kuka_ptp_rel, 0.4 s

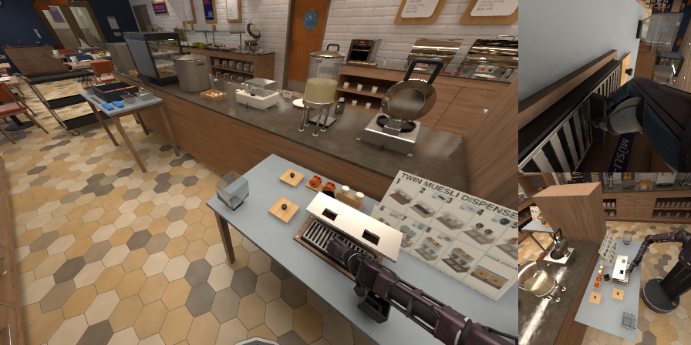R joints 29 53 -68 92 -4 -21 2, 509 -238 51, 65 -36 -67, 40 91 -10, 4, tips 15 35 105, 19 53 108, 4 51 106, -9 34 55, -18 33 49. Torso joints 730. Base. Head 10 41. Camera 134 11 720, 75 13 -65, 17 -99 0

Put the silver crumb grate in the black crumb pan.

PTP_REL {A1 -0.45, A2 -0.33, A3 0.33, A4 -0.52, A5 -0.50, A6 0.31, A7 0.14}
GRIP(0.0)
